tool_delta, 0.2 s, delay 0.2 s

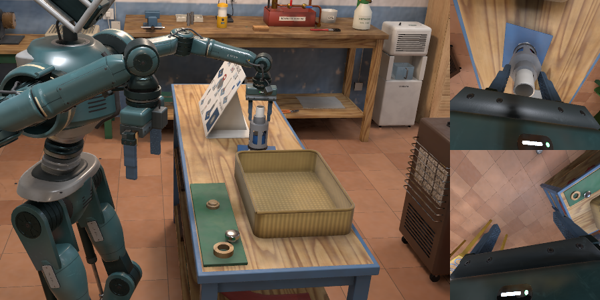R -142 482 1002, 0 100 0, 27 0 96, 110. L 157 738 1937, 0 100 1, -100 0 1, 57. Base. Camera 899, 2 41 91, 100 -4 0

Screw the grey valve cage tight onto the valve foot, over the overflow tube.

R500500500 L500501500500499402500 B500500500
